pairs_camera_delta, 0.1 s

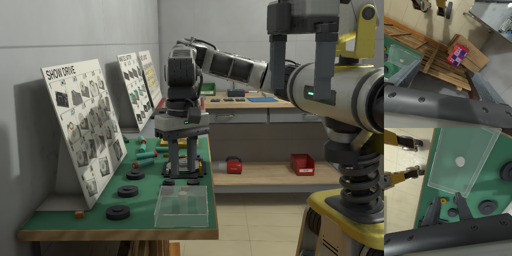R -19 87 848, 2 97 22, -85 13 -51, 31. L 154 -62 557, 1 98 22, 27 21 -94, 110. Base. Camera 1348, -2 -98 -22

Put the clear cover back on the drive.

R: position x=+0 y=+7 z=-33 rotation rx=-1.1 ry=-25.4 rz=-5.6 | L: position x=+0 y=+0 z=+0 | base forward=+0 left=+0 turn_left=+0.0
